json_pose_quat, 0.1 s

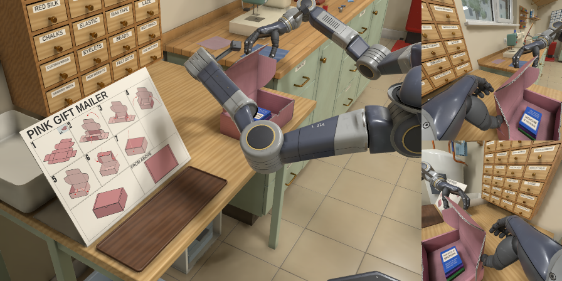R 644 -229 993, -6 59 -81, 84 47 27, 54, tips 15 15 125, 21 84 126, 4 85 125, -12 85 122, -27 87 109. L 654 6 992, -13 -57 -81, -78 56 -27, 58, tips 15 -12 124, 21 -85 126, 5 -85 125, -13 -85 121, -27 -87 109. Base. Camera 25 1050 1554, 45 -71 -54, -84 -54 0
{"right": {"position": [0.644, -0.229, 0.993], "rotation": [0.175, -0.448, -0.839, -0.256], "gripper": 0.054, "thumb": [0.015, 0.015, 0.125], "index": [0.021, 0.084, 0.126], "middle": [0.004, 0.085, 0.125], "ring": [-0.012, 0.085, 0.122], "little": [-0.027, 0.087, 0.109]}, "left": {"position": [0.654, 0.006, 0.992], "rotation": [0.189, 0.400, -0.863, 0.243], "gripper": 0.058, "thumb": [0.015, -0.012, 0.124], "index": [0.021, -0.085, 0.126], "middle": [0.005, -0.085, 0.125], "ring": [-0.013, -0.085, 0.121], "little": [-0.027, -0.087, 0.109]}, "base": [0.000, 0.000, 0.000]}

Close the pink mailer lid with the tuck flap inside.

{"right": {"position": [0.642, -0.208, 0.993], "rotation": [0.175, -0.447, -0.839, -0.257], "gripper": 0.060, "thumb": [0.015, 0.009, 0.125], "index": [0.021, 0.085, 0.126], "middle": [0.004, 0.084, 0.125]}, "left": {"position": [0.650, -0.010, 0.992], "rotation": [0.184, 0.399, -0.864, 0.246], "gripper": 0.060, "thumb": [0.015, -0.009, 0.124], "index": [0.021, -0.084, 0.126], "middle": [0.005, -0.084, 0.125], "ring": [-0.013, -0.084, 0.121]}}
